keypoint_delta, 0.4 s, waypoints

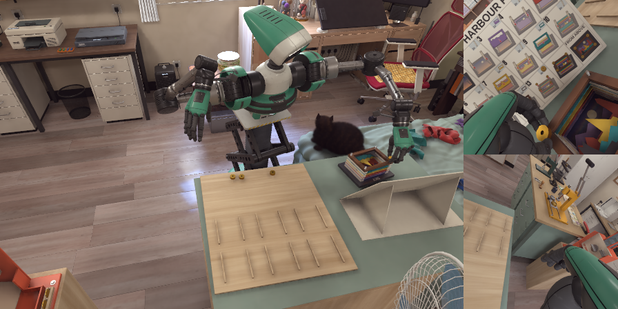R -101 616 842, 0 100 0, -27 0 -96, 96, tips 15 -12 123, 21 106 124, 4 106 125, -13 107 122, -28 104 102. L 683 823 918, 2 100 1, 1 -1 100, 17, tips 15 -31 124, 23 -63 125, 6 -63 125, -10 -42 56, -22 -42 51. Base. Camera 925, 0 66 75, 100 0 0

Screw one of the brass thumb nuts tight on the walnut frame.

R500500500t500500500 L504500500512500478481500521t499490497i500505498m500507497r500500500l500500500 B500500500
